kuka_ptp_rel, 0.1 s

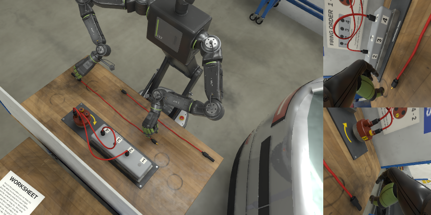R joints 83 59 -116 122 15 -78 68, 460 -318 124, 14 -53 -83, 98 16 7, 23, tips 15 20 125, 15 73 126, 6 44 74, -10 40 66, -21 39 60. L joints 68 43 -106 118 13 -92 68, 448 228 88, 13 56 -82, -98 18 -4, 20, tips 15 -22 125, 15 -71 125, 6 -43 74, -10 -40 66, -21 -39 59. Torso joints 470. Base. Camera 962 505 1369, -45 -23 -86, -63 77 12

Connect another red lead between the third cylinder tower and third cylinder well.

R: PTP_REL {A1 -0.96, A2 0.00, A3 -1.76, A4 -1.32, A5 -2.58, A6 0.56, A7 -1.23}
R: GRIP(23.4)
L: PTP_REL {A1 -0.11, A2 -1.49, A3 -0.74, A4 -0.74, A5 -0.55, A6 -2.28, A7 -1.06}
